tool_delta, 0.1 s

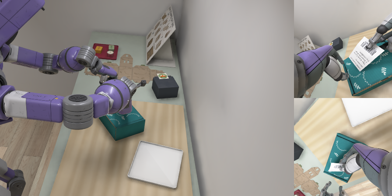R -20 876 1186, -24 39 89, 21 92 -34, 0, tips 14 41 124, 23 48 125, 7 55 127, -10 43 56. L -91 880 1280, 3 100 2, -85 4 -53, 22, tips 15 -21 125, 15 -73 126, 6 -43 74, -10 -40 66. Base. Camera 1038, 6 58 81, 99 -10 0

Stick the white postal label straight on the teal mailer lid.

R500500500500500500501t503509497i498494497m499495498r500500500 L500500500500500500499t500500500i500500499m500500500r500500500 B500500500
